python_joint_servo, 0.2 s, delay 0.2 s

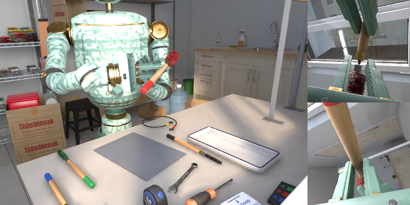R joints 63 5 -42 62 135 -60 44, 605 104 340, 9 99 6, -20 7 -98, 15. L joints 26 3 -40 109 72 76 -69, 550 136 346, 84 41 37, 13 51 -85, 24. Torso joints 304. Base. Camera 1294 -78 462, -93 22 -31, 24 97 -2
right.servo_j([1.107, 0.087, -0.730, 1.089, 2.365, -1.041, 0.764])
right.gripper.move(0.015)
left.servo_j([0.452, 0.046, -0.706, 1.899, 1.259, 1.330, -1.203])
left.gripper.move(0.024)
torso.move(0.304)
base.move(0.000, 0.000, 0.000)

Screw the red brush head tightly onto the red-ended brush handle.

right.servo_j([1.107, 0.087, -0.730, 1.089, 2.364, -1.040, 0.764])
right.gripper.move(0.000)
left.servo_j([0.465, 0.073, -0.712, 1.907, 1.283, 1.342, -1.206])
